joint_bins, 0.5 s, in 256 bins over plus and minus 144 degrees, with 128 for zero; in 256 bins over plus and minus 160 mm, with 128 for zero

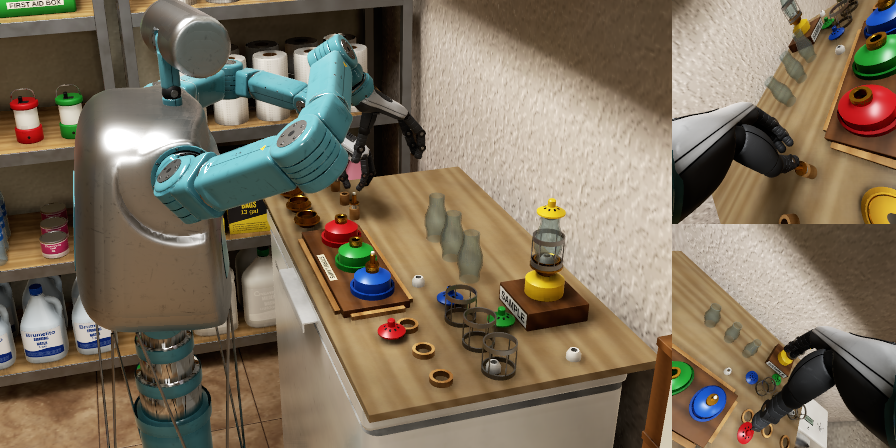R joints 135 51 -91 120 90 -89 69, 445 -193 347, 0 0 -100, 100 0 0, 96, tips 15 -12 123, 21 106 124, 4 106 125. L joints 89 61 -86 118 67 -56 30, 491 200 118, 0 0 -100, -83 55 0, 15, tips 16 -32 124, 21 -62 125, 4 -63 125. Torso joints 295. Base. Camera -38 -1675 957, 22 87 -44, 97 -26 -2

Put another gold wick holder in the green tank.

128 128 128 128 128 128 128 255 128 128 128 128 128 128 128 128 128 127 130 128 127 128 130 126 40 128 128 128 128 128 128 128 128 128 128 128 128 128
